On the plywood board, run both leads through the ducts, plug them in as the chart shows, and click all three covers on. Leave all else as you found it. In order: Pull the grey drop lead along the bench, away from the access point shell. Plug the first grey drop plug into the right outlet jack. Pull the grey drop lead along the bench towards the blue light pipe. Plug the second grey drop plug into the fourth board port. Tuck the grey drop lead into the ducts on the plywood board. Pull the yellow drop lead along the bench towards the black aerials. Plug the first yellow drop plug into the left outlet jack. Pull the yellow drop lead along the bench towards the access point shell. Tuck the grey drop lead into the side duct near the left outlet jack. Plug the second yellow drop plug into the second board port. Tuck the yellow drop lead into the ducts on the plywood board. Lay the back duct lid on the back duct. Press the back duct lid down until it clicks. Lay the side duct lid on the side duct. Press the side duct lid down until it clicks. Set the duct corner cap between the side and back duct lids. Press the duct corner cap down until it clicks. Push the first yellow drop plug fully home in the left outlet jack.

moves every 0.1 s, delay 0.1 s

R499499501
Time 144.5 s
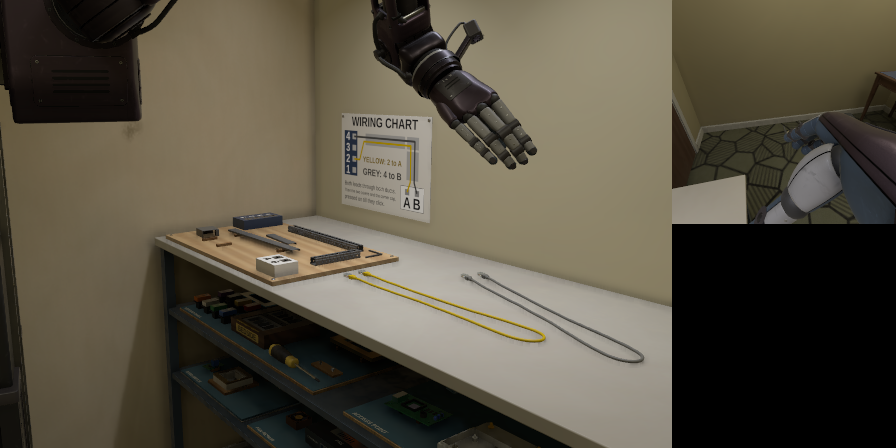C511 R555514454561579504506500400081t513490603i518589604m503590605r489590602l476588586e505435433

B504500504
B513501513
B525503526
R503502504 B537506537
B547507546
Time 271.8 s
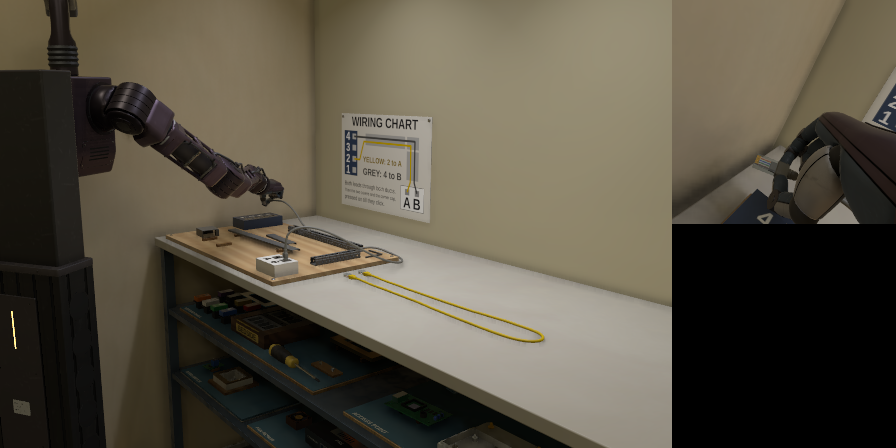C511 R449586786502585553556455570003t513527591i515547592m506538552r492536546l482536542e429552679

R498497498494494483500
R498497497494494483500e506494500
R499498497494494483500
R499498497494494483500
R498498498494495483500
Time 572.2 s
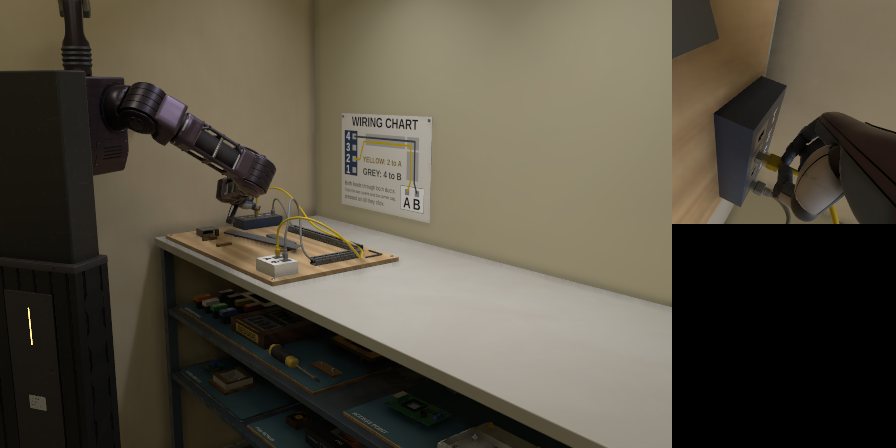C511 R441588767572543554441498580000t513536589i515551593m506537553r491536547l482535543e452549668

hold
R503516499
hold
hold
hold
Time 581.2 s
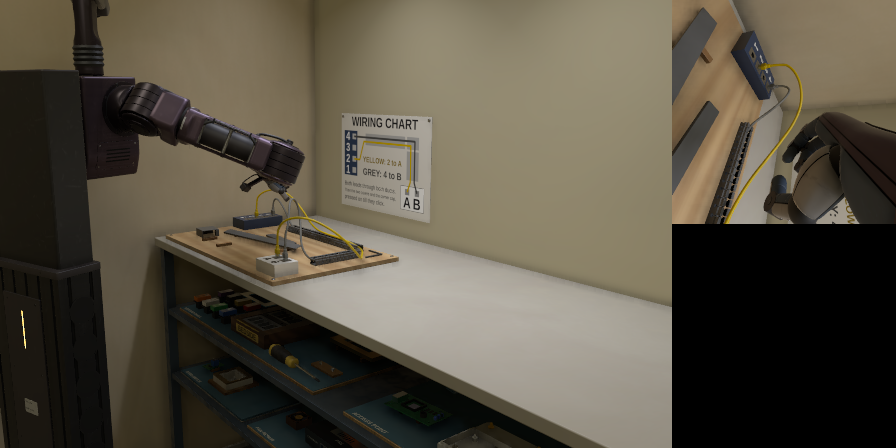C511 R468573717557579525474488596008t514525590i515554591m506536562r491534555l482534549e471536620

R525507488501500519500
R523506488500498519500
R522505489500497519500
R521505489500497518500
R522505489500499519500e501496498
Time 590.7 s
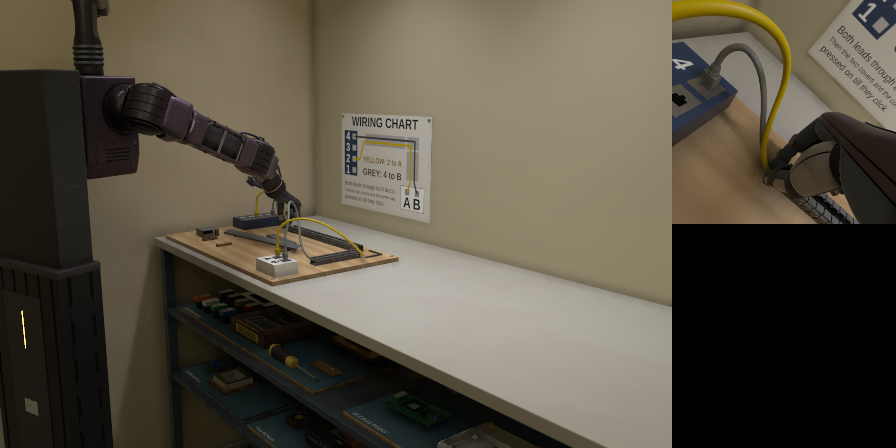C511 R465598752497600504578500563000t518532605i518546606m506536562r491534555l482534549e451538669

R499496499
R499494499
R499494499
R499493499e504495498
R499492498501500501500e506494497
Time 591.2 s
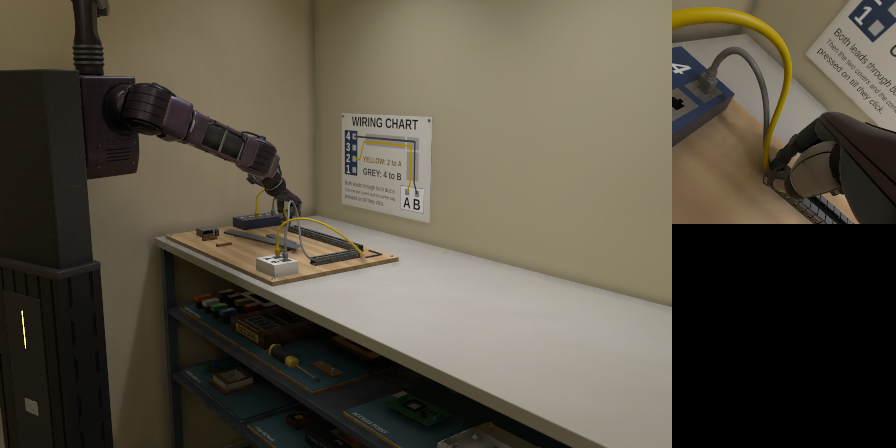C511 R465596751497600504578500563000t518532605i518546606m506536562r491534555l482534549e452538668

R500491497
R501492497
R500495498501500500500
hold
hold
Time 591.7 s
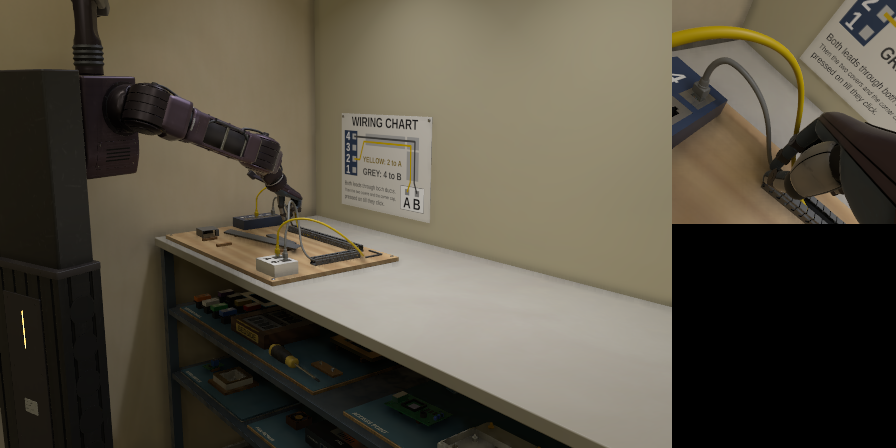C511 R465592750496600506578500563000t518532605i518546606m506536562r491534555l482534549e454536666

hold
hold
R506498491500501500500
R513496482500502500500
R517496478500502500500
R517497479500502500500
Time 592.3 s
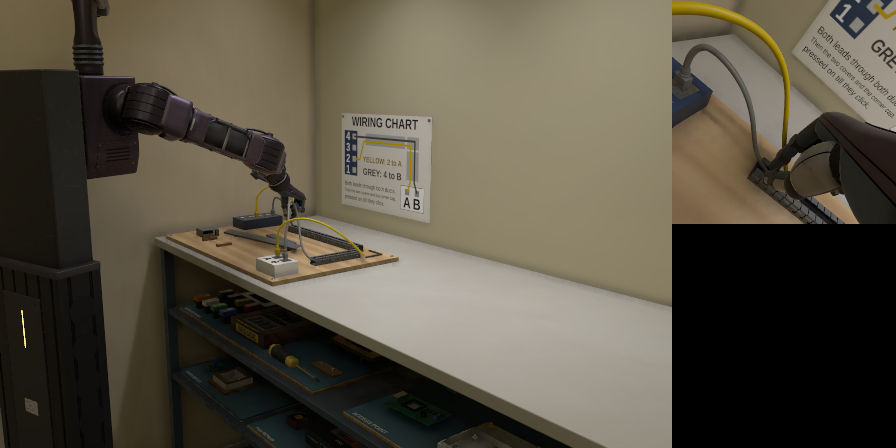C511 R468592747496600506579500562000t518532605i518546606m506536562r491534555l482534549e457536662

R516499481500502500500
R516501482
R516502483500501500500
R515502484e509497486
R509501489
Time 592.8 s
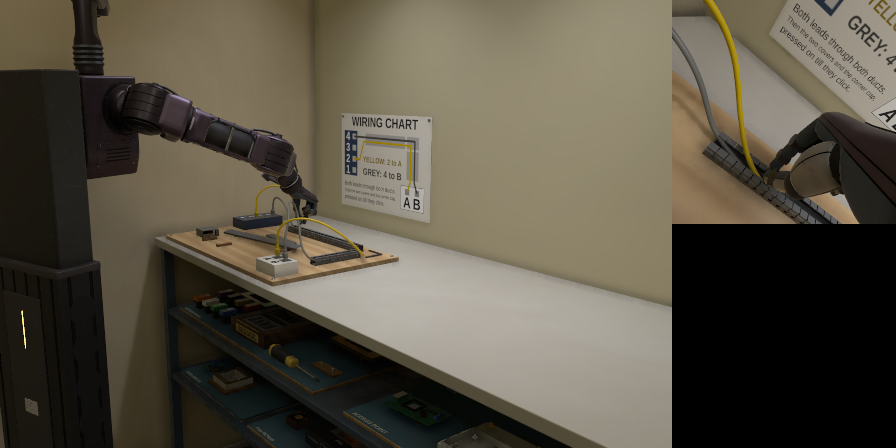C511 R478592737496600506580500560000t518532605i518546606m506536562r491534555l482534549e463536653

hold
hold
hold
R497504503499501499500
R495508507498500499500
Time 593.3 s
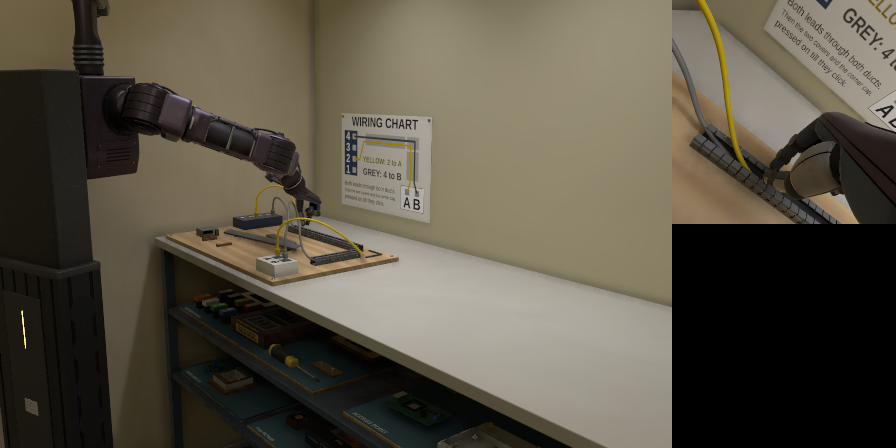C511 R480592734496600506581500559000t518532605i518546606m506536562r491534555l482534549e465535650

R490507513
R487503516
R485500518
R485499518t501500500i500500499
R485499519
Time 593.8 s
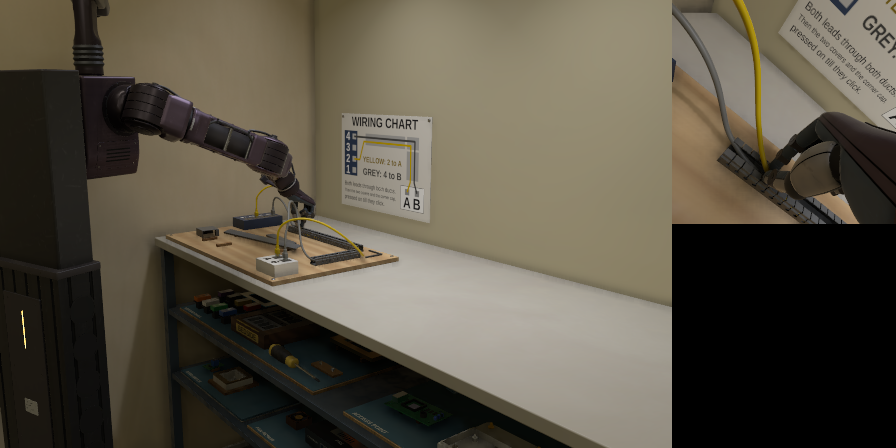C511 R475595742497600504580500559000t517532605i518546606m506536562r491534555l482534549e460536658

R485499519
R485500518500501499500
R487500516i500500501
R490501513500501500500
R492502511501502500500t500499500
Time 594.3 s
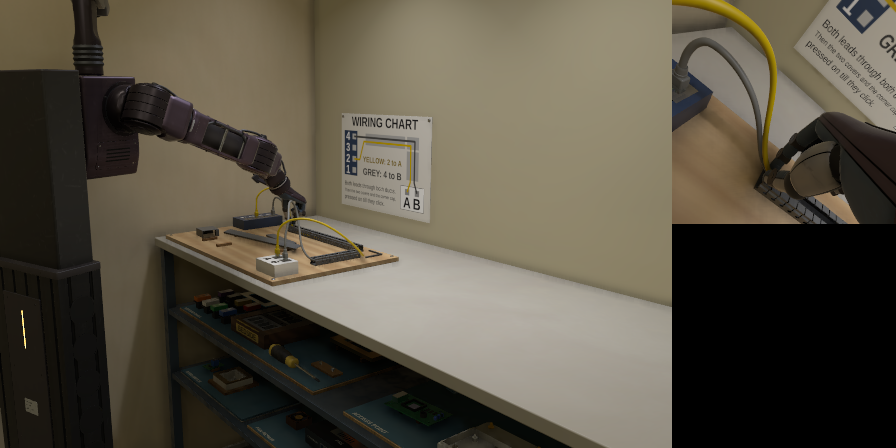C511 R469595751497600504581500559000t518533605i518546605m506536562r491534555l482534549e452537668

R496504508501502500500
R500505506500502500500
R503503505500502500500
R503501505500502499500i500501500
R502500503t500501500
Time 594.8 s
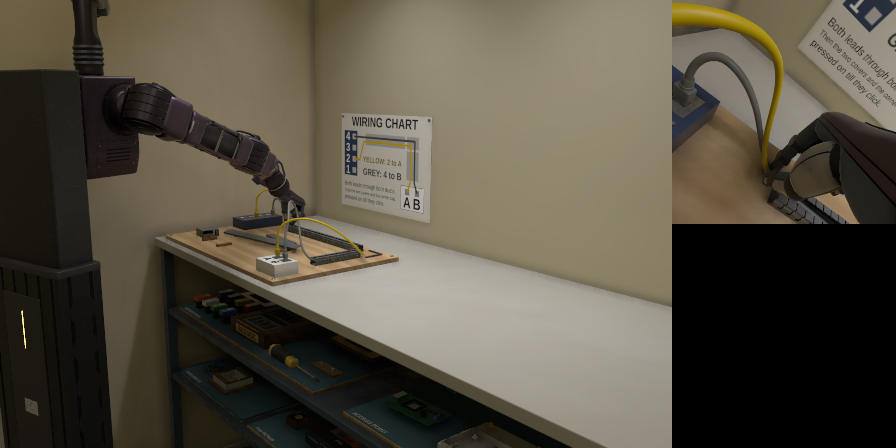C511 R468597754497600504583500556000t518531605i517544605m506536562r491534555l482534549e447537673

hold
hold
hold
R497499498500499500500
R495498496500498500500
R496496495500497500500
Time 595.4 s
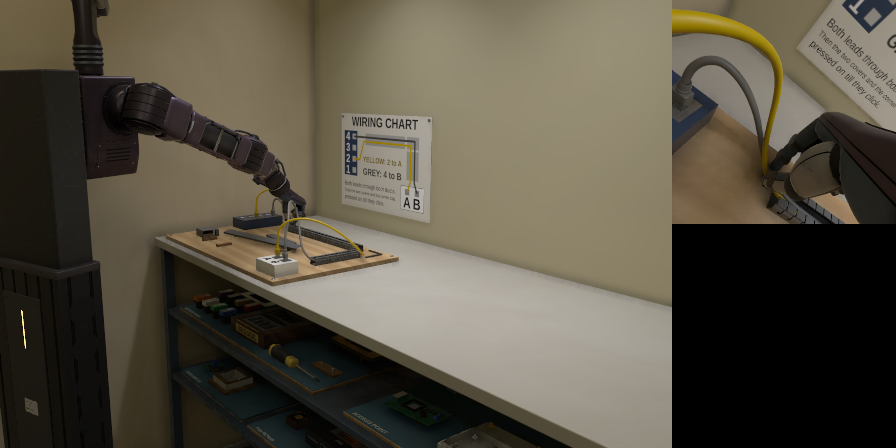C511 R469597755497600504583500555000t517530605i517546605m506536562r491534555l482534549e446537674

R498494494500496500500
R499494494500497500500
R499496493500497500500e510496492
R497498494500495500500
R495499496500493500500
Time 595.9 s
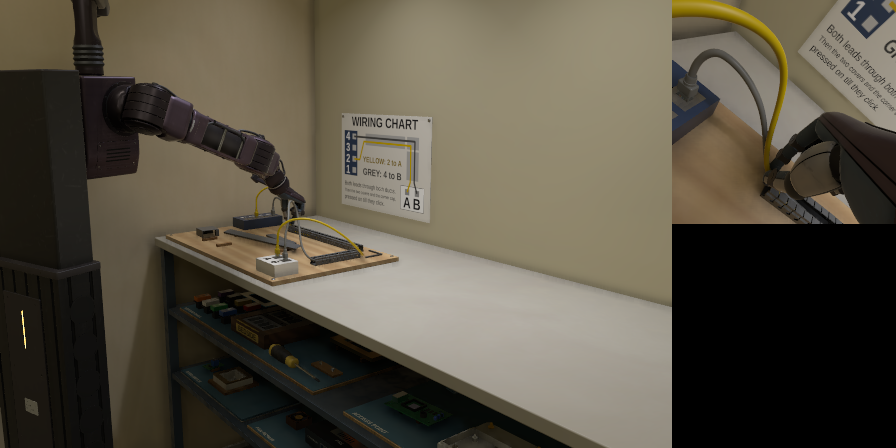C511 R468595753497600504580500560000t518532605i517546606m506536562r491534555l482534549e451537669

R492500498500492500500
R492500499500492500500
hold
R497499500500498500500
hold
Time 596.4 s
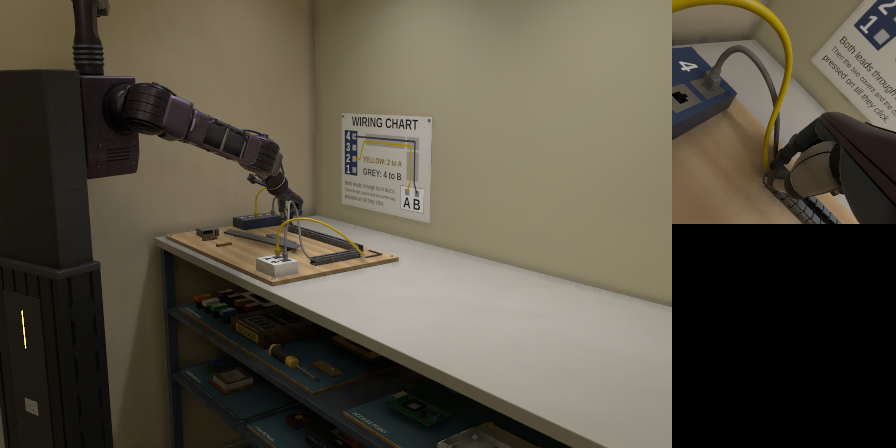C511 R466595751497600504572500569000t518532605i517546606m506536562r491534555l482534549e454536666

hold
R495501500500492500500
R492503500500484500500
R491503499500481500500
R490503499500481500500
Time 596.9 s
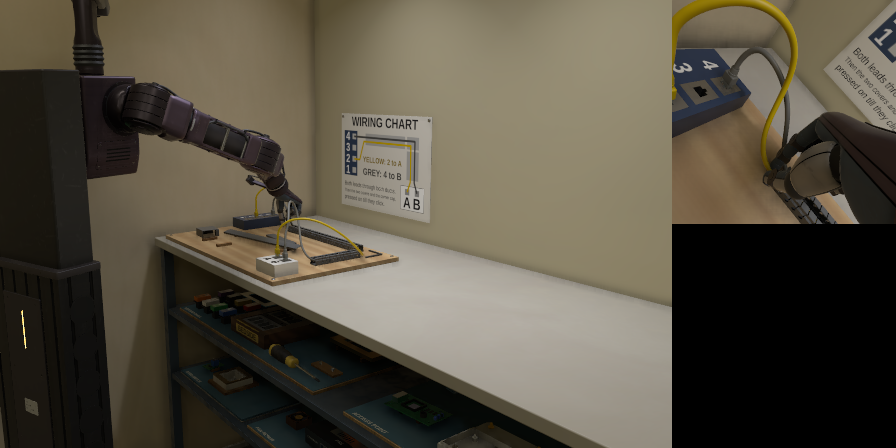C511 R464596751496600503561500579000t518532605i517547606m506536562r491534555l482534549e455537665

R491502499500481500500
R492502499500481501500
R493502499500480500500
R493502498500480500500
R494500497500481500500
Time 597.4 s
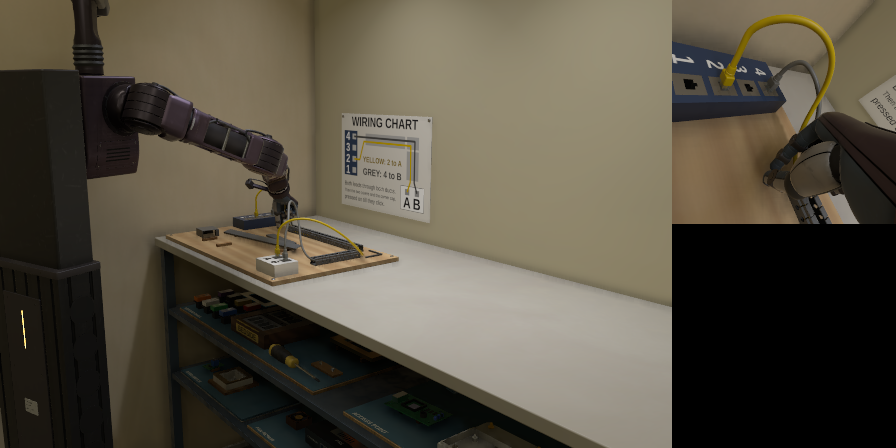C511 R460598751495600501529500596000t518532605i517546606m506536562r491534555l482534549e457537663

R496499496500481500500
R497500495500481500500
R497500495500480500500
R496500495500480500500
R496500496500482500500
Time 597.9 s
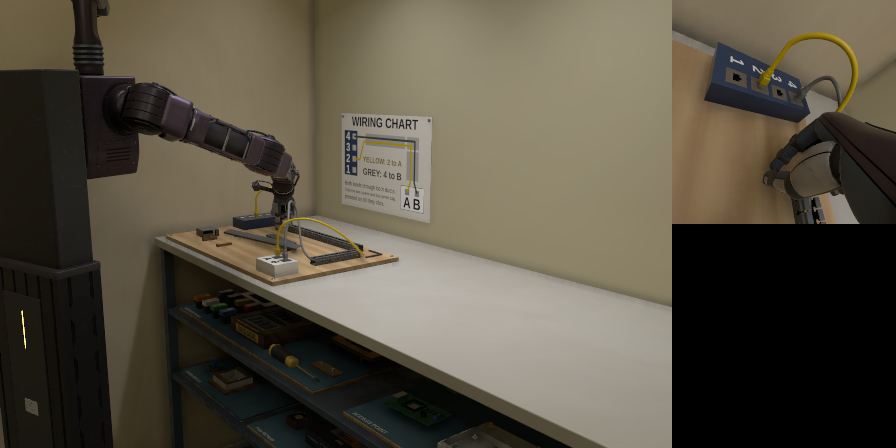C511 R459598749495600500498500600000t518532605i517546606m506536562r491534555l482534549e458537662

R497500497500489500500
hold
R499499499500499500500
hold
hold
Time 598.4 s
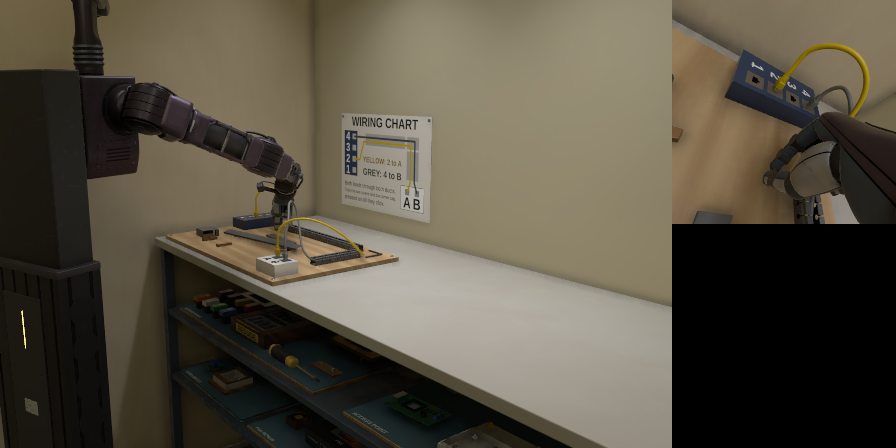C511 R458598748495600499481500598000t518532605i517546606m506536562r491534555l482534549e457537662

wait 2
R501494492500507499500e513491489
R503489484500514500500e521488478
R505488483500518501500
R507489487500519501500
R508490491500519501500
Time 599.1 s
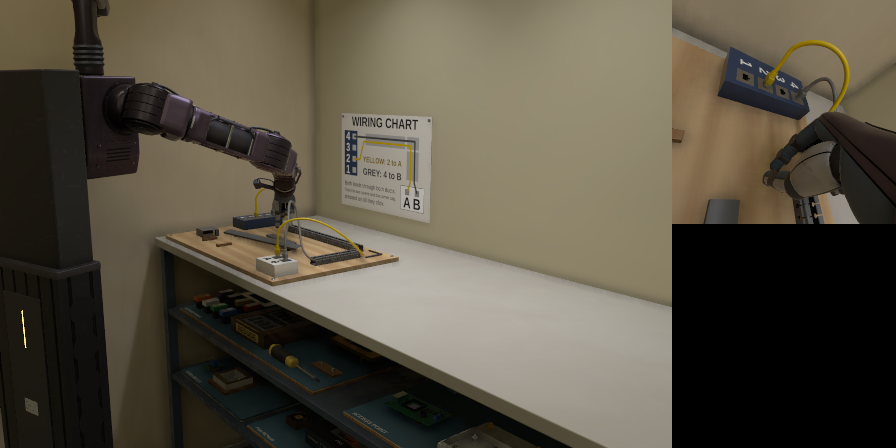C511 R460595743495600500497500600000t518532605i517546606m506536562r491534555l482534549e463534655

R509491492500520501500
R509490492500520501500
R509490492501520501500
R509490492501520501500
R508491492500518501500
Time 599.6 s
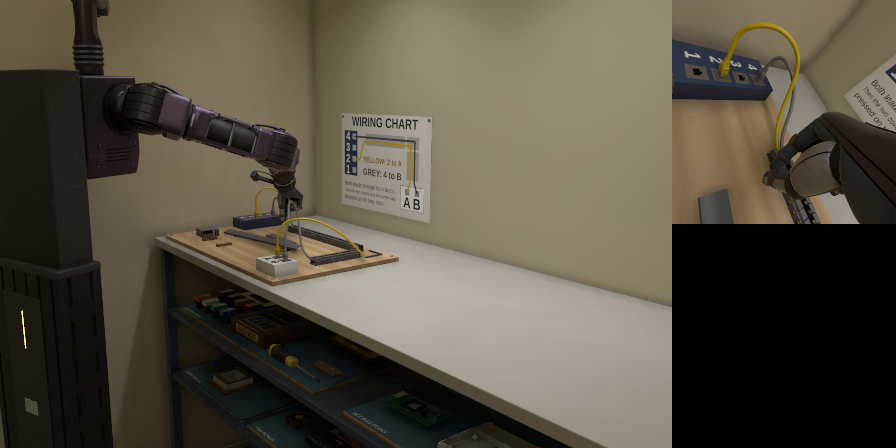C511 R465590738493600503532500595000t518532605i517546606m506536562r491534555l482534549e467532649

R505494495500511501500
hold
R499500500500501500500
hold
hold
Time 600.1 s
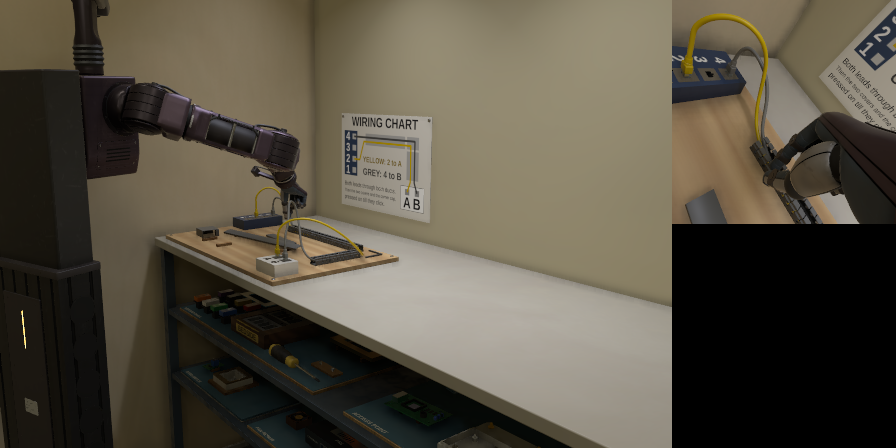C511 R468588736492600505548500588000t518532605i517546606m506536562r491534555l482534549e467532647

R504485490500496500500t498486501i499511501l501499501
R510473480500492499500t497480498i496522493
R513478476500487498500t496479491i495523486
R511490477499484499500t496487485i496514486e511485477
R510498478499482499500t498493487i499501492
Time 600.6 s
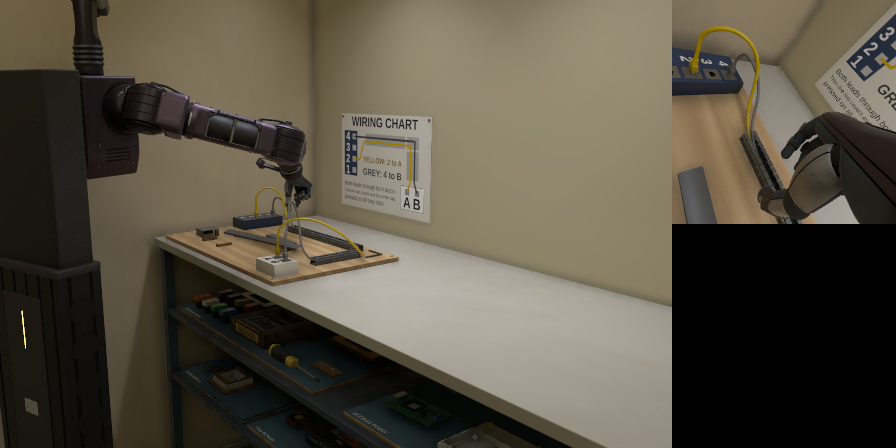C511 R471580730493600504539499592021t515516603i514563600m506536562r492534555l482533550e471528640

R510499479500481499500t499502492i501492497
R510499479500481498500t501506497i501495499
R510499479500482498500i501495500
R510500479500482498500i500496500
R510500479500481498500t500502500
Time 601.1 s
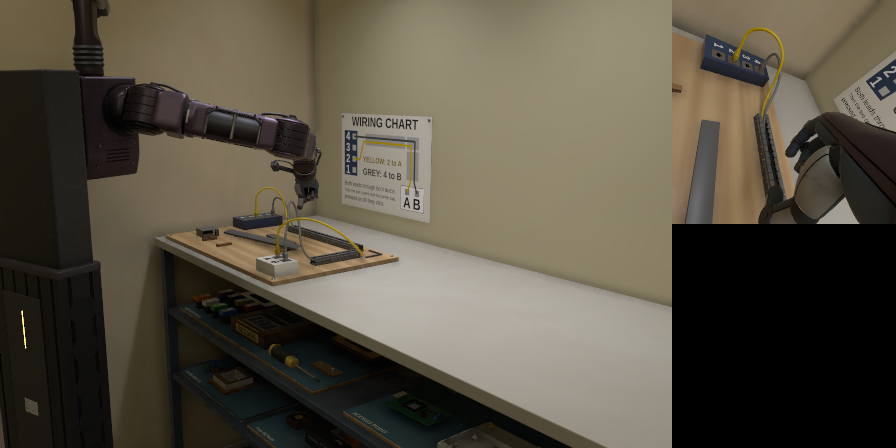C511 R478580718496600501503499600020t514516590i514561591m506536562r492534555l482533550e475524630

R510499479499481499500i500498500
R510499478499481499500t500503500
R509499478500481498500t500501500i500498500
R509499479500481498500t501510497i502490496m500500498r500500498l500500498
R510499479500481498500t500503499i500497499m499500500r500499500l500500499
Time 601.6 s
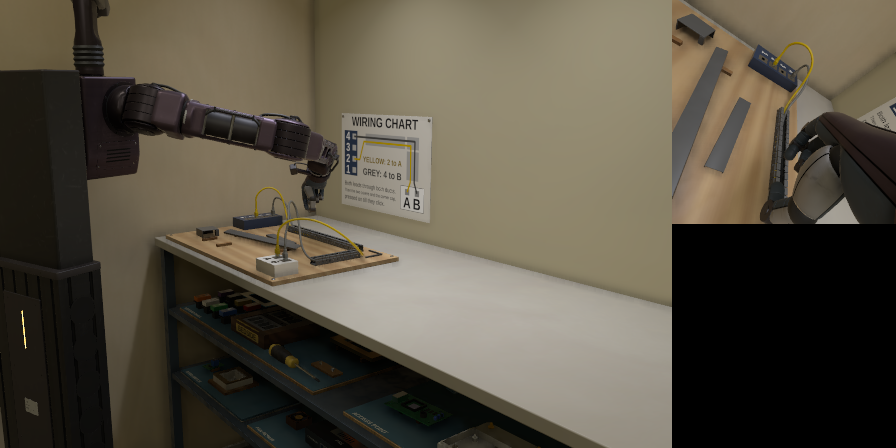C511 R483580707498600500473499596016t514519590i514558591m506536562r492534555l482533550e475524623

R509500480500482498500t500501501i499503501l500500501
R505500488500489499500m500500501r500500501l500500501
R501499496t500498501i499504501
hold
hold
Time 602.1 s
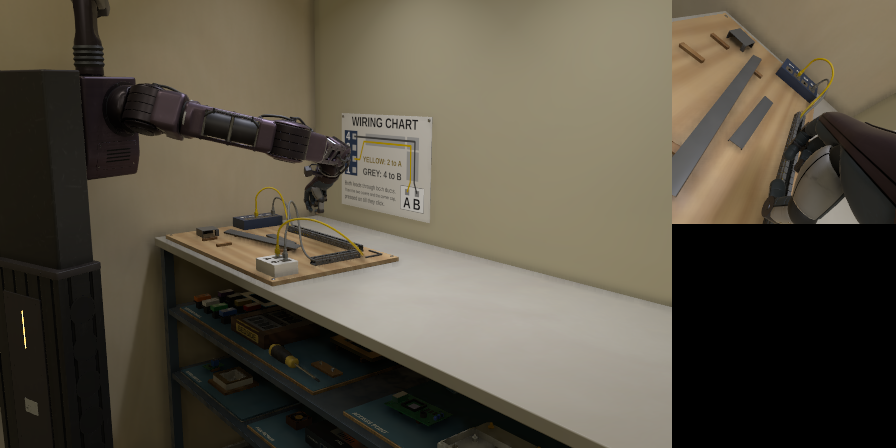C511 R487580700500600500451500587013t514521591i514558591m505536562r492534555l482533550e475525621

hold
B498495502
B493486505
B488475508
B485466511
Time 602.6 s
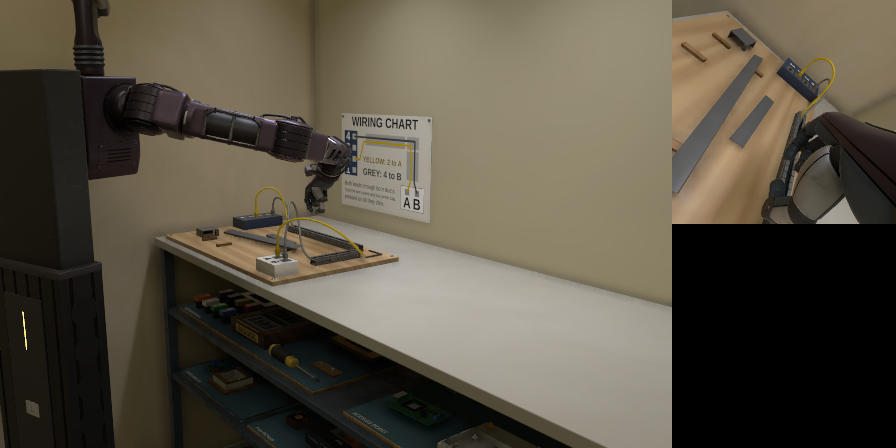C511 R488580698500600499450501587013t514521590i514558591m505536562r492534555l482533550e477524620

B481458514
B478452516
B476447518
B476445519
B475445519
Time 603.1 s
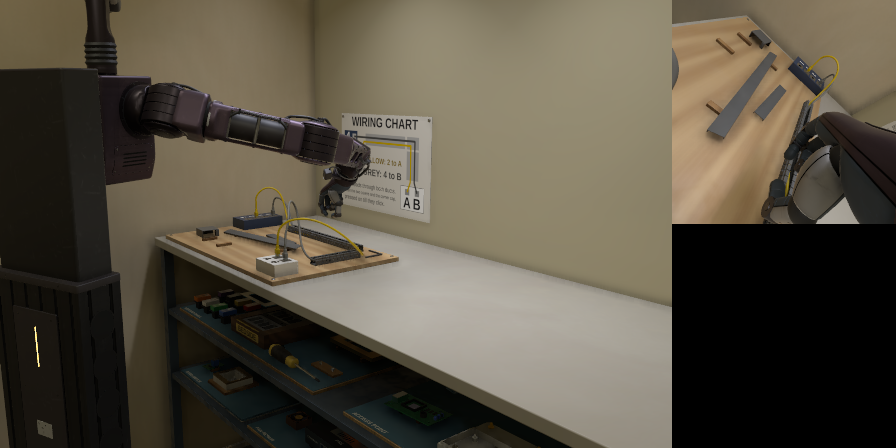C511 R500580682500600500445500584013t514521590i514558591m505536562r492534555l482533550e491525605

B475445519
B477448518
B479453516
B482460513
B485468511
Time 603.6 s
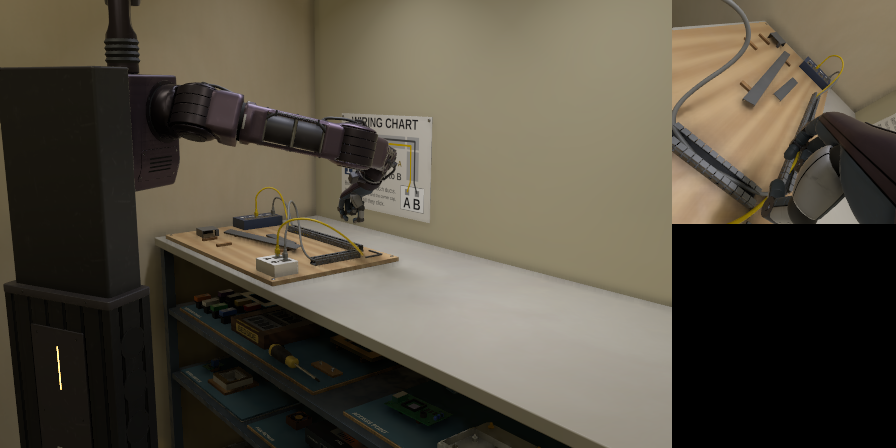C511 R513580666500600500440500580013t514521590i514558591m505536562r492534555l482533550e510524588

B490477508
B494487504
hold
hold
hold
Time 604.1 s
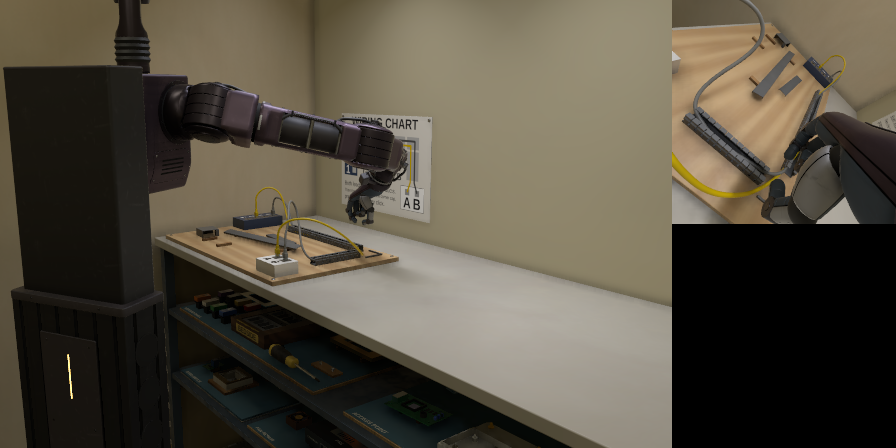C511 R517580661500600500439500579013t514521590i514558591m505536562r492534555l482533550e517524582

R500500499
hold
hold
hold
hold
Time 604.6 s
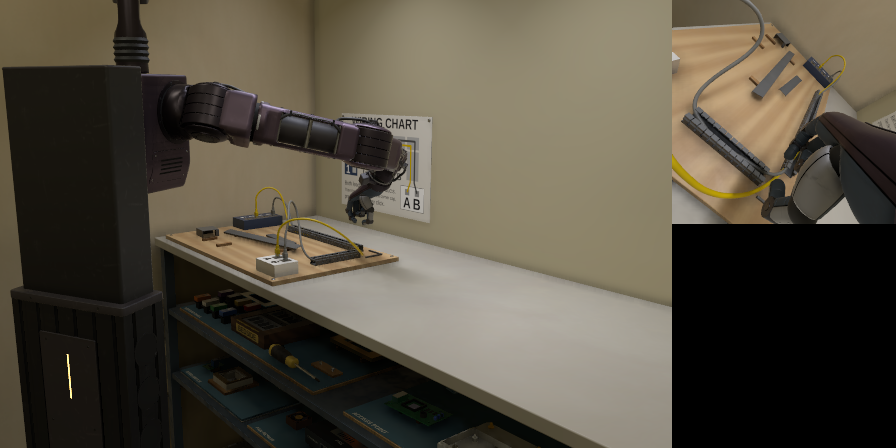C511 R517580661500600500439500579013t514521590i514558591m505536562r492534555l482533550e517525582

R500517494499494501500
R501534488497489503500
R501538488497489503500
R500530493498493502500
R499523496
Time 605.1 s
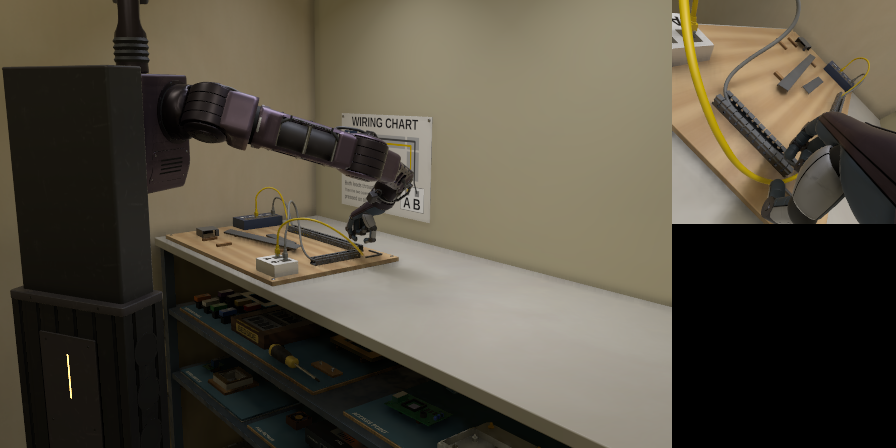C511 R518593658497600497429500570013t514521590i514558591m505536562r492534555l482533550e515530585

R498517498
R499510499
hold
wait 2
Rt500505500i500495500
hold
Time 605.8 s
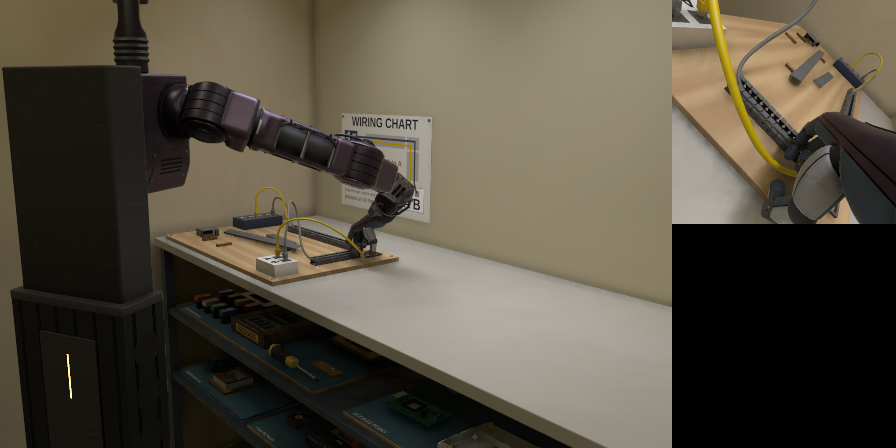C511 R518599657496600496428500570013t514521590i514558591m505536562r492534555l482533550e513534587

hold
Ri500495500
Ri500495500
Rt500497500i501495500
Rt500496500i501495500
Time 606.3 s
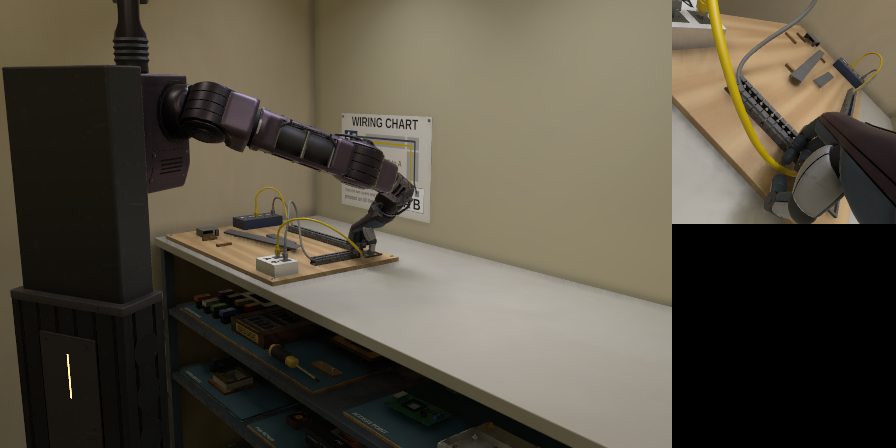C511 R518599657496600496428500570005t514526590i515552592m505536562r492534555l482533550e513534587

Ri501495500
Ri500495500
Ri500495499
Ri500495499
Ri501496499
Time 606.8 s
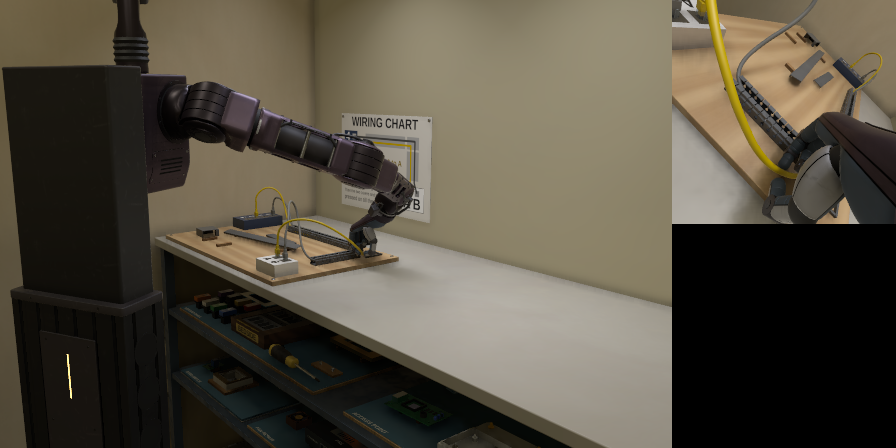C511 R518599657496600496428500570005t514523590i516544592m505536562r492534555l482533550e513534587

Rt500501500i500499500
Rt501505499i501497498m500500499r500500499l500500499
Rt500505500i500498499m500501500r500500501l501500500
Rt500505500
Rt500505500m500500501
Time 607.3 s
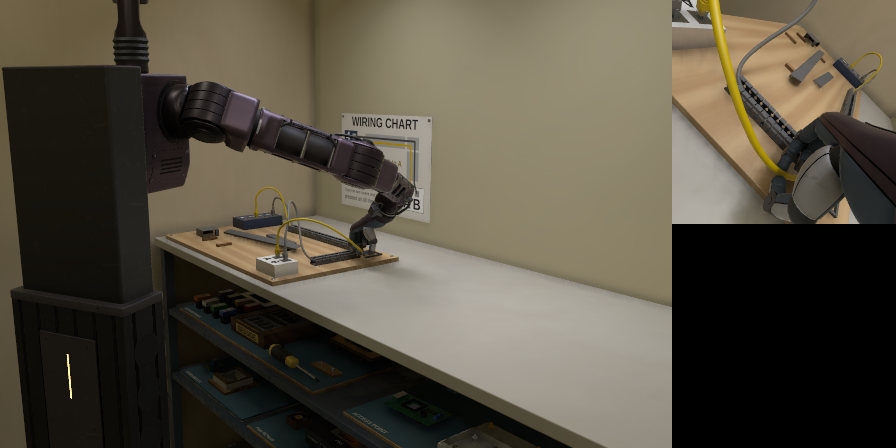C511 R518599657496600496428500570001t515525590i517541591m505536562r492534555l482533550e513534587

Rt500504499i501497498r500500499
Rt501507497i502493495m500500498r500500498l500500498
Rt501510495i502490493m500500497r500500497
Rl500500498
Rm500500497r500500498l501500498
Rr500500498
Rm500500497r500500498l500500498
Rm500500497r500500498l500500498
R497494501500501500500r500500498
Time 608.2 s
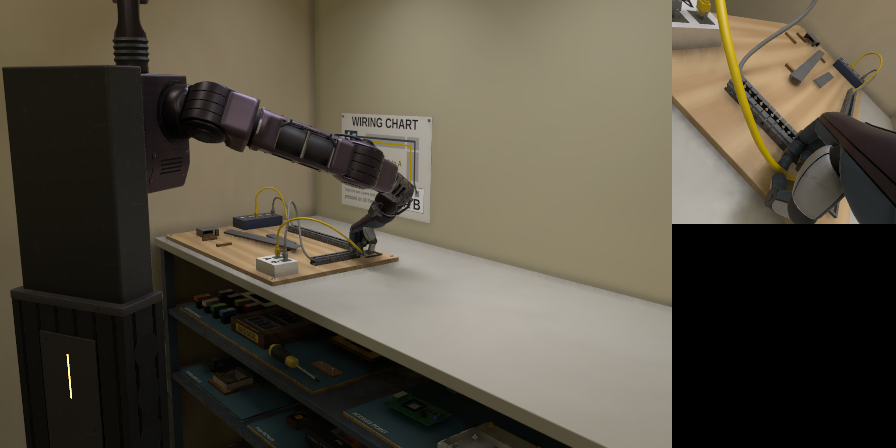C511 R518599657496600496428500570000t515527590i516541591m506537558r492533552l483533547e513534587

R495485502499502501500m500500498r500500498l500500498
R490482505498506503500m500500498r500500498l500501498
R484486508497510504500m500500498r500501498
R480493511497513503500m500501498e502494498
R478498513498513502500l500501499
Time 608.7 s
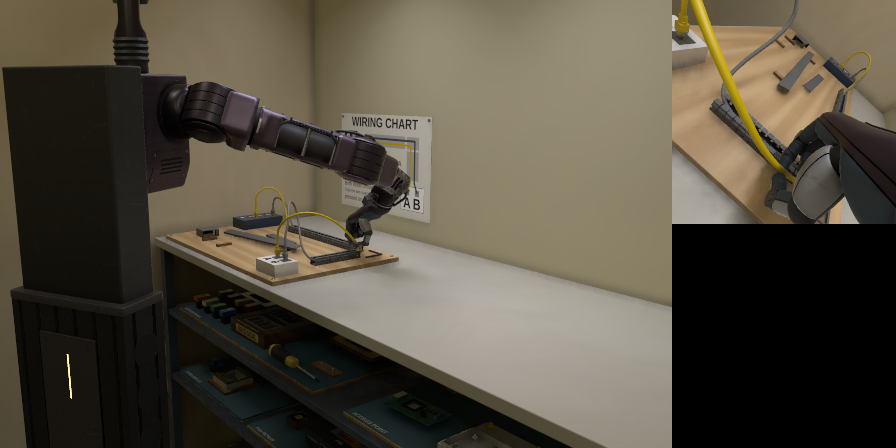C511 R514593659492600494434500575000t515527590i516541591m506537554r492534549l482533544e514532586

R481504513499512502500r500501499
R485508511500510502500
R490511508500508501500l500501500
R495512504500505500500r499501499
R498510501500503500500
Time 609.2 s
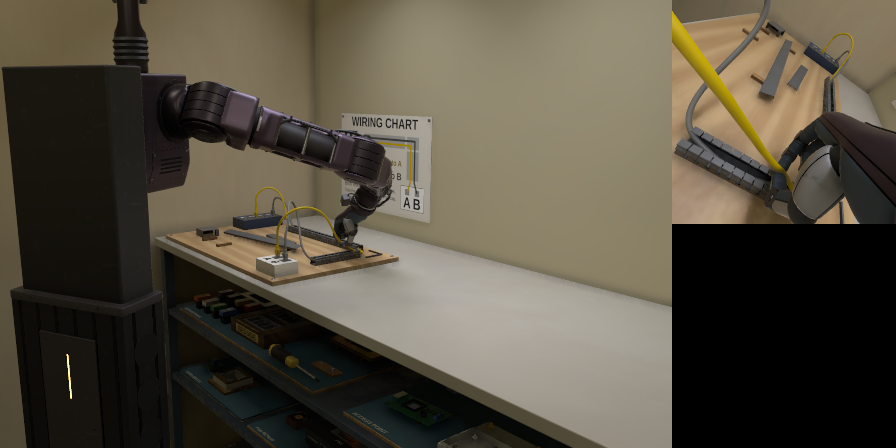C511 R505596665488599493451500587000t515527590i516541591m506538553r492535548l482535543e514532587

hold
Rr500501500
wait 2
Rt500508497i501493495m500500501
Rt500503498i500501498m500499504r500499503l500500502
Rt499498500i498511500m500498507r500497505l501497504
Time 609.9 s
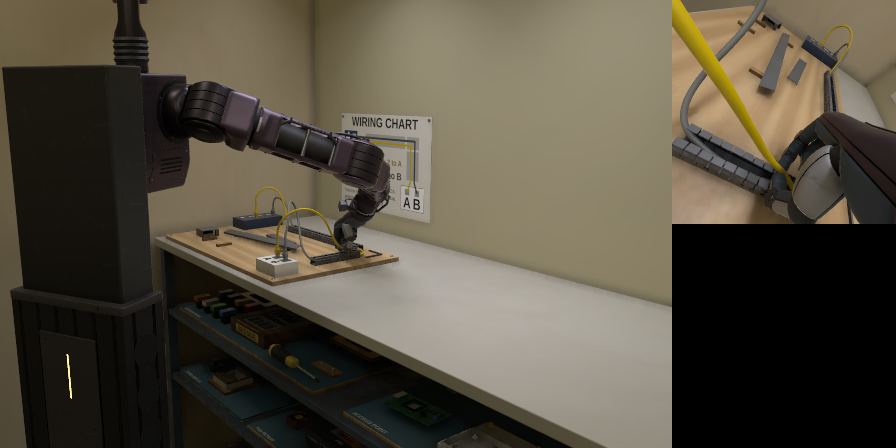C511 R505598665487599494453500588000t515527590i516541591m506538553r491536547l482535543e513534587

Rt500496500i498514500m500500505r500499504l501498506
Rt500495501i498514501m500500505
Rt500495501i499507501m500500504r500500502l500500503
Ri500502500
Ri500499500r500500502
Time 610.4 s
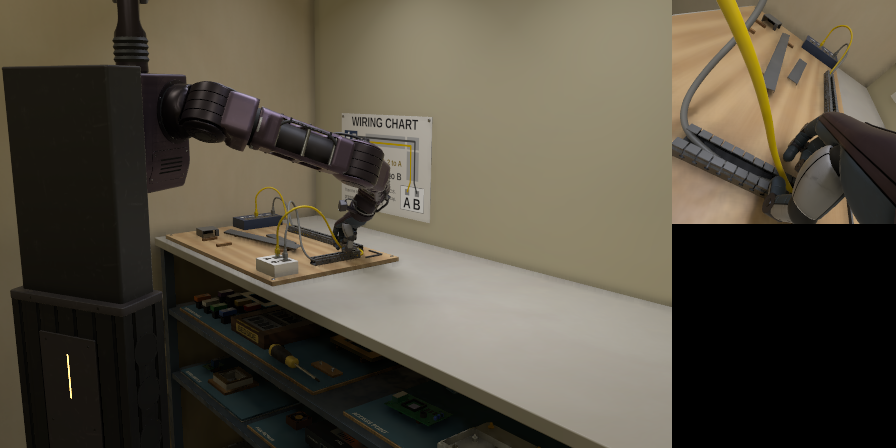C511 R505598665487599494453500588011t515523591i514557592m506537561r492535552l482533549e513534587

Rt500501500r500500502
hold
hold
hold
R505499502
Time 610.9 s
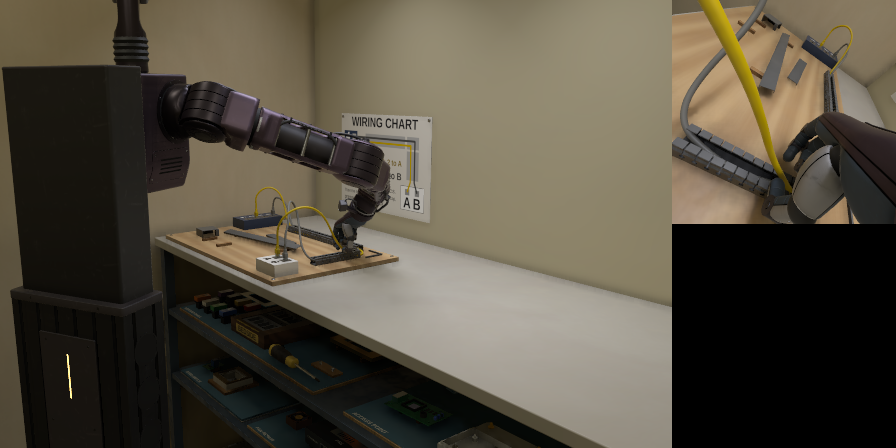C511 R505598665487599494453500588011t515522591i514556592m506536562r492534555l482533550e513534587

R511498504
R514496506
R513494506500501499500
R512490507500503499500
R510489506500503500500
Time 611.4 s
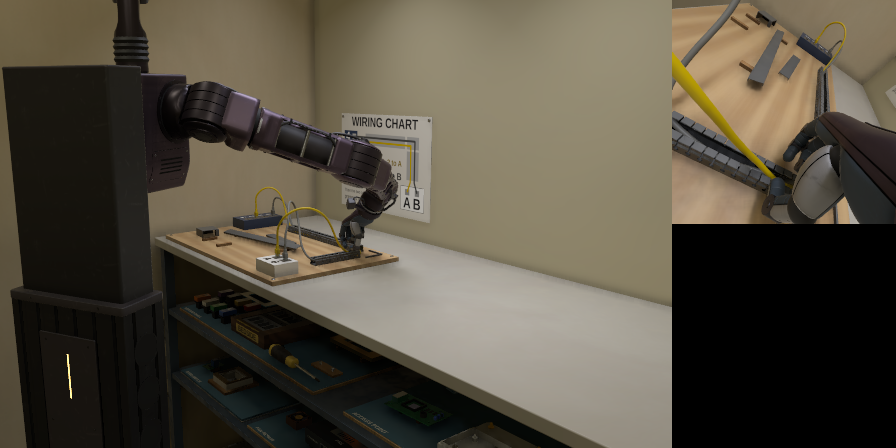C511 R511597668488599494453500588011t515522591i514556592m506536562r492534555l482533550e512534590

R506492503500502500500
hold
hold
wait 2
Rt503501506i503494502
Rt504512506i503490503
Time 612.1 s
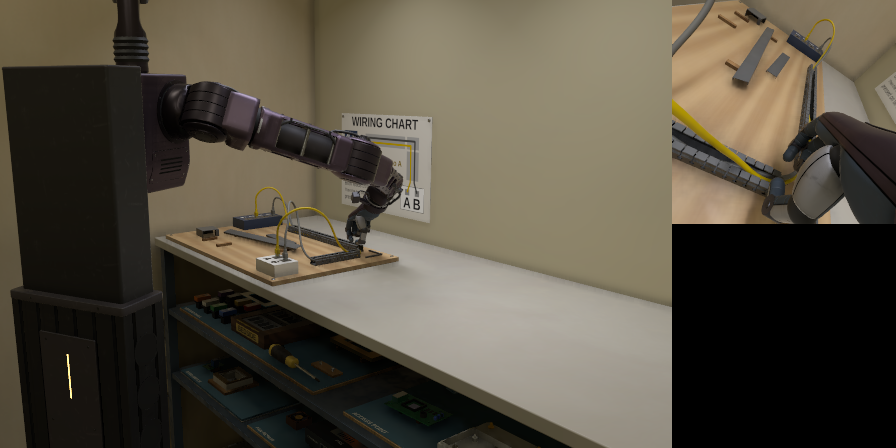C511 R514594669487599494456500590011t515522591i514556592m506536562r492534555l482533550e512532592

Rt504511505
Rt502508504i500490501
Rt501501504i500493501
Rt500498504i500496502
Rt500497504i500500504
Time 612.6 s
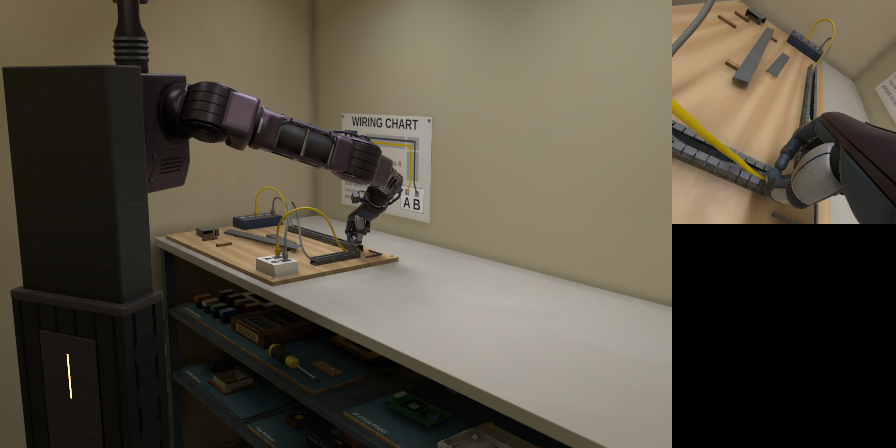C511 R514594669487599494456500590000t519532599i517543595m506536563r492534555l482533550e512532592

Rt499497503i500503504
Rt499497503i500504505
Rt499497502i500505504
Rt500497501i500505504
Ri500506503
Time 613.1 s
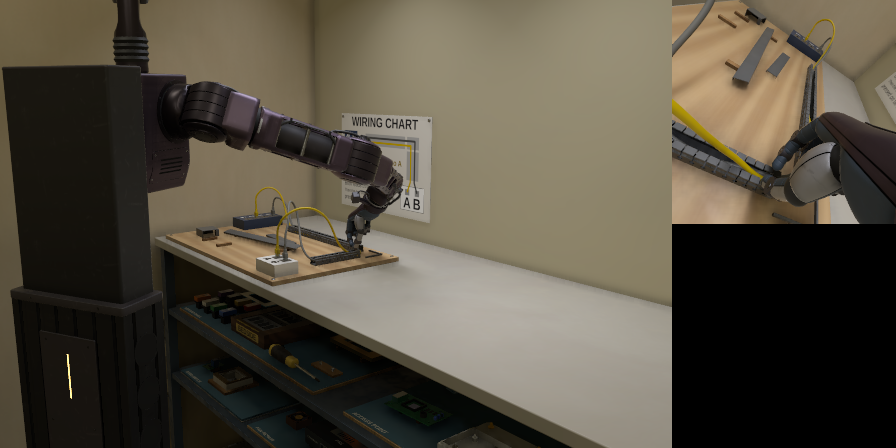C511 R514594669487599494456500590002t518527605i517547602m506536563r492534555l482533550e512532592

Rt500506500i500495501
Ri500494500
Ri500496500
Ri500500501
hold
